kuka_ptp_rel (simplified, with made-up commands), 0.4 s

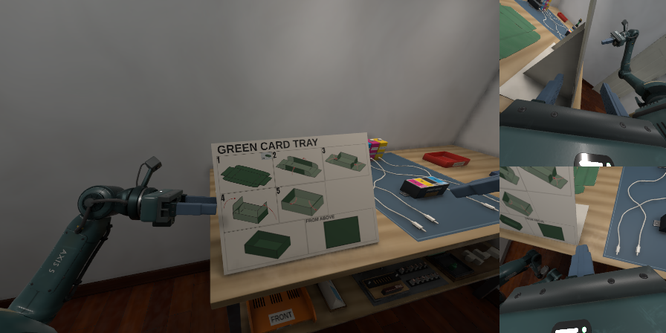R joints 53 66 -14 102 -82 95 -19, 469 -339 200, 43 48 -76, 75 -66 0, 0. L joints 6 39 12 130 -73 68 -8, 378 161 150, 32 -94 -15, -80 -35 48, 70. Torso joints 246. Base. Camera 118 19 402, 86 18 -48, 21 -98 0

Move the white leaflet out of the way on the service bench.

R: PTP_REL {A1 0.12, A2 -0.04, A3 -0.03, A4 -0.04, A5 0.00, A6 0.08, A7 0.03}
L: PTP_REL {A1 4.38, A2 -2.65, A3 -8.92, A4 -0.60, A5 -7.53, A6 -3.55, A7 2.25}
